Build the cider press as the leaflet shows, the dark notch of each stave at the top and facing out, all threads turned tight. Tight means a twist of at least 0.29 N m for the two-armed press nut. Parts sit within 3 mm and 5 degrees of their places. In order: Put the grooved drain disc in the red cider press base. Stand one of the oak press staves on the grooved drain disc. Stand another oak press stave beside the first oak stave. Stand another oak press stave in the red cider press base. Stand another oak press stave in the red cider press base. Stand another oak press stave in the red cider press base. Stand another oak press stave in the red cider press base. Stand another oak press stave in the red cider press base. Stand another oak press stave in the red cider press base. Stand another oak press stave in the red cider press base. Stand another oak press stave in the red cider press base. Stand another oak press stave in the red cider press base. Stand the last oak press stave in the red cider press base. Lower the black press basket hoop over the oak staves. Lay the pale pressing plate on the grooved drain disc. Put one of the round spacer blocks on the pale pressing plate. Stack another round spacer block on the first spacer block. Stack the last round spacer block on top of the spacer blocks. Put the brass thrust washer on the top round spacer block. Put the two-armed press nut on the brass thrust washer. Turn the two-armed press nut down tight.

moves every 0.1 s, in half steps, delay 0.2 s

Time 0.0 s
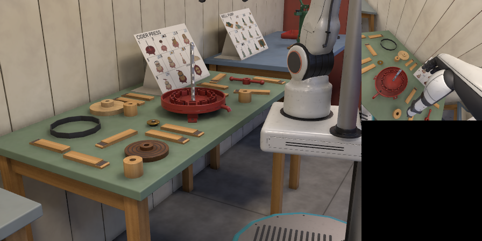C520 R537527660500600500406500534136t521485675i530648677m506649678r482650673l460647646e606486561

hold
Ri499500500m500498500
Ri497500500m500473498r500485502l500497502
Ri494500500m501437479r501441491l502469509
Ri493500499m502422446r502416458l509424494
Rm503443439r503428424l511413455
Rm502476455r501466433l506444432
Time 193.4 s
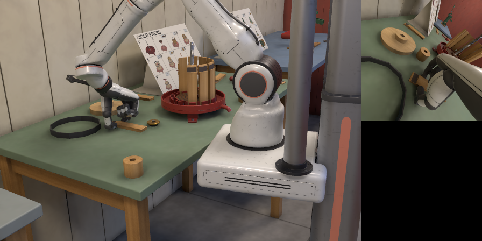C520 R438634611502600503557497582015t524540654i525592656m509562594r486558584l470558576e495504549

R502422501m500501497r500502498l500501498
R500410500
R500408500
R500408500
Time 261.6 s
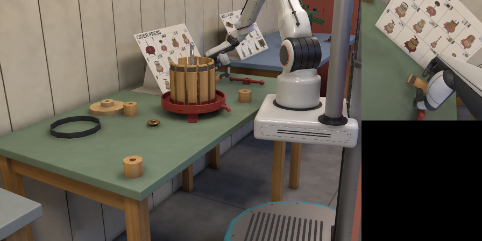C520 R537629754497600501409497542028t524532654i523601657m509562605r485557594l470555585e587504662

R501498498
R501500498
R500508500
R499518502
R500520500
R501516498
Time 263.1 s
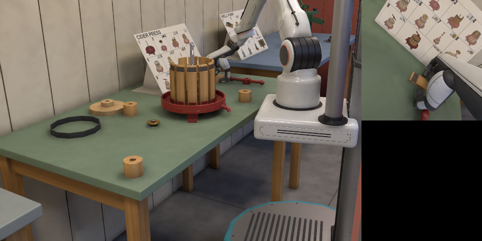C520 R537634754497600501409497542025t524534654i523600656m509562605r485557594l470555585e586507665

Rt499496500i500500499
Rt500501497i501495496m500500498r500501498l501500498
Rt501507495i502489494m500499495r500500496l501500496
Rt502512495i503486494r500500496
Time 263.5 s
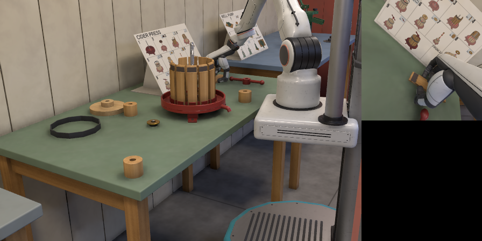C520 R537634754497600501409497542017t524540655i524594657m509562605r485557594l470555585e586507665

Rm500500495r500500496l501501496
R501504496t502514496i502486495m500500495r500500496l501501496
Rr500501496
Rm500500496r500501496l500501497
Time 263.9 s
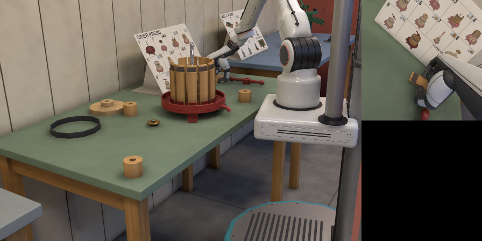C520 R537634754498600501409497542015t524540653i525592655m509561599r486557589l470556580e586507665

R501506496m500500496r500501496l500501497
hold
Rm500500496r500501496l500501497
hold
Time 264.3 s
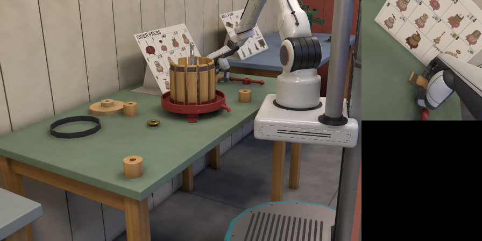C520 R537634754498600501409497542015t524541653i525592655m509561594r486558584l469558576e586507665

Rm500501497r500502498l500501498
R501502496
R500486494500498500500m500502499r499502499l500501499
R496462486499496502500
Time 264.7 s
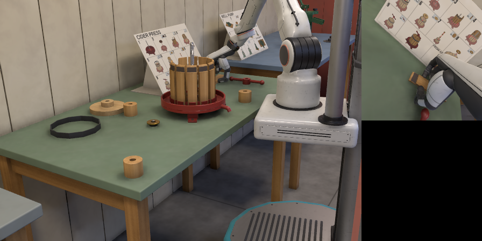C520 R537634754498600501409497542015t524541653i525592655m509562590r486559581l469559573e586507665

R487432467499488502500
R479418444498478499500
R472416425496470499500
R469422412494464498500
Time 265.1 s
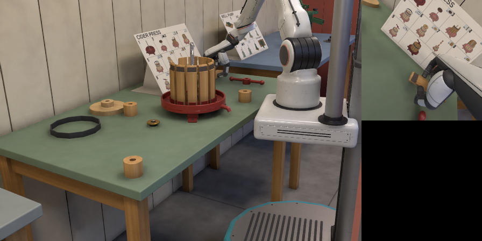C520 R535624749497600501407497536016t524540654i524592655m509564589r485560580l468560572e587503661

R467424405494462498500
R467428405492462498500
R466428403492462498500
R468432403494462498500
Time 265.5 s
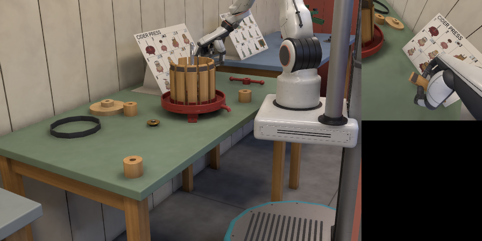C520 R528608730498600498401498510016t524540654i524592655m509564589r485560580l468560572e586495648

R469432399496460501500
R469430397496460501500
R471432400496462499500
R471434400496460499500
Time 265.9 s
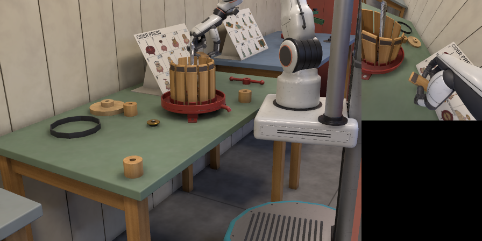C520 R520593709500600497402499481016t524540654i525592655m509564589r485560580l468560572e586489636

R471434398496460501500
R472434396497460503500
R474434397499460504500t503515495r500501499
R476436397499460504500
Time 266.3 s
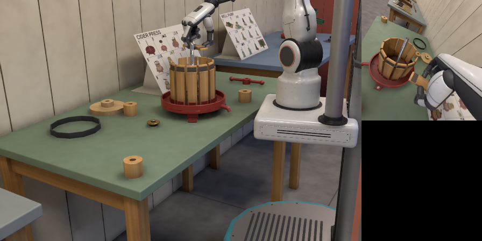C520 R514580690501600497410500457016t524540654i524592655m509564589r485560580l468560572e588486625

R476440395501460504500
R477444393500460506500
R480456403500464508500
R484472418498470508500
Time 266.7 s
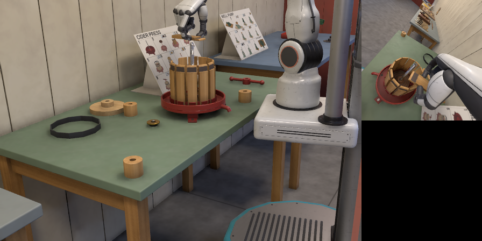C520 R508567668499600501427500432016t525541654i524592655m509564589r486561579l468560572e591484614

R489500445496480505500
R494520471497490503500
R497518489498496501500
hold
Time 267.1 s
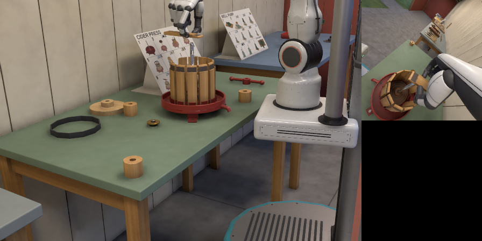C520 R504562650494600502444498417016t525541654i524592655m509564589r486561579l468560572e595483609

R500500500
hold
R502500501
hold
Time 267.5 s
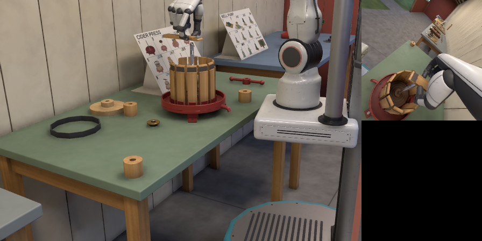C520 R504564650494600501445497417016t525541654i524592655m509564589r486561579l468560572e594483609

R504500501
hold
hold
R502498501
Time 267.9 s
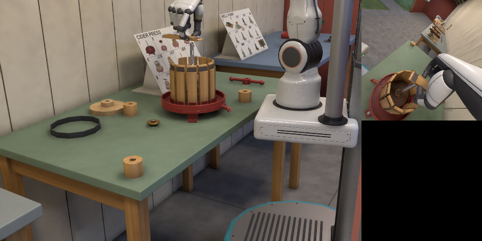C520 R504564650494600501445497417016t525541654i524592655m509564589r486561579l468560572e594483609

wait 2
R495506503t501512495i502488496
R493514504t501511496i502489497
R495518503t500510496i501490497
R500516500t500509497i501491497
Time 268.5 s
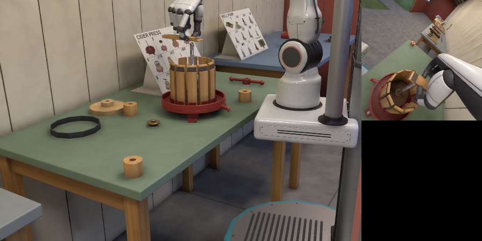C520 R504565650494600501445497417016t525541654i524592656m509564589r486561579l468560572e594483610

R502508501499500502500
Ri501492497
Rt501508498
R502504499
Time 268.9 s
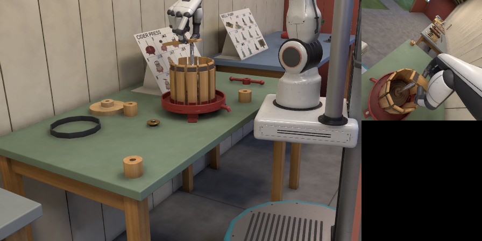C520 R503567651493600500445497417016t525540654i524592656m509564589r486561579l468560572e593483611

Rt501507498i501493498
Rt501505499i501495499m500500499
R502502501t500504499i500496499
R500504500t500503499i500497499
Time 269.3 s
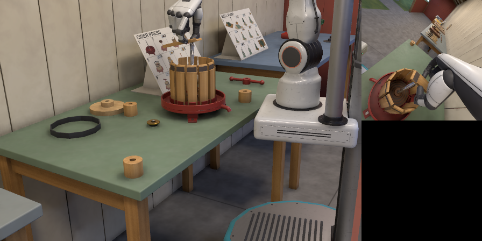C520 R503567651493600500444496417016t525540654i524592656m509564589r486561579l468560572e593483611

R500504500t500502499i500497499m500500501
R500506500500500500500i500498500m500500502r500500501l501499501
R499508502t501502500m500500503r500499502l501499502
R499514502m500499503r500499503l501499503
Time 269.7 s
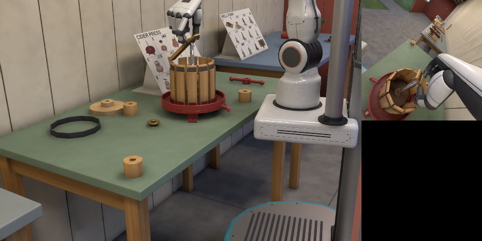C520 R503568651493600500445496417017t524539654i524592656m509564589r486561579l468560572e593484611

R500518500m500499503
R500520500m500499503r500499502l501499502
R500520500i500498499r500499502l501499502
R502518501m500500502
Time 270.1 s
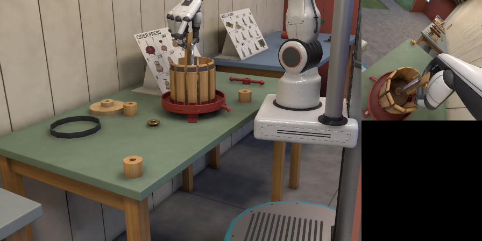C520 R502572651494600500445496417017t525539654i524593657m509563593r486560583l469558575e592484612

R502514499t500502499r500500501
Rr500500501
Rm500500501l501500501
R502500501
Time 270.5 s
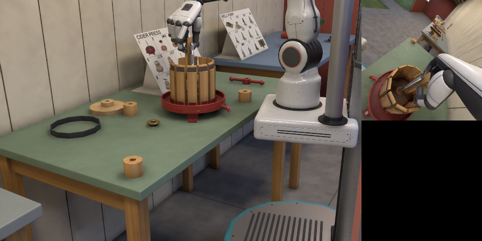C520 R502576651493600500444496417017t525539654i524593657m509562595r486559585l469557577e591484613

hold
R499500502t500503499i500497499m500500501
R487502509499500498500t500505499i501495498m500500499r500500499l500500499
R472508519495500494500m500501496r500501497l500501497
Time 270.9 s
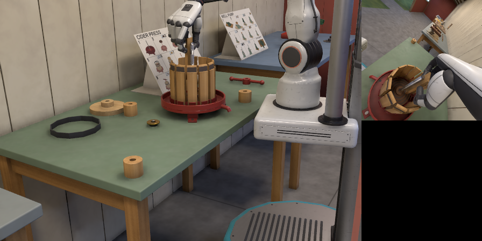C520 R502576651493600500445496417017t525539654i524593657m509562596r486559585l470557577e591484613

R454516528493498494500t501506499i501494498m500500496r500501496
R446518534493498494500t501506498m500500496l500501497
R446518534495498494500i501494498m500501497r499501497l500501498
R451518532499500498500m500501497l500501498
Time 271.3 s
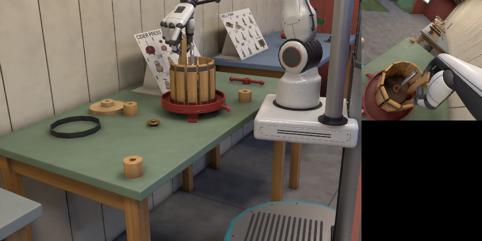C520 R495578656497600496445495416016t525540654i524592656m509563592r486560582l469558575e584485619

R462522524497500495500
R472526517496502493500
R487532509496502493500
R499532502495500494500
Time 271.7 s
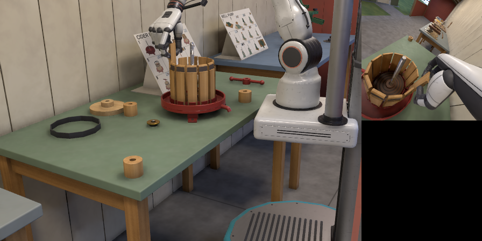C520 R485583662503600493445495416017t525540654i524592657m509564589r485560580l469559572e571491630

R507530496497500495500
R507524496497500495500
R506514495
hold
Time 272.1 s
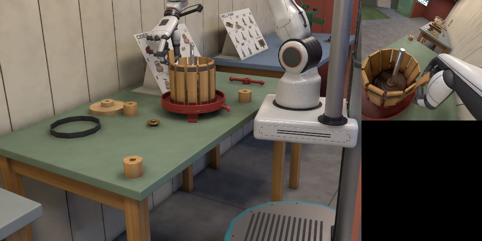C520 R485589662507599490445495417017t525540654i524592657m509564589r485560580l469559572e566494634

hold
hold
hold
hold
hold
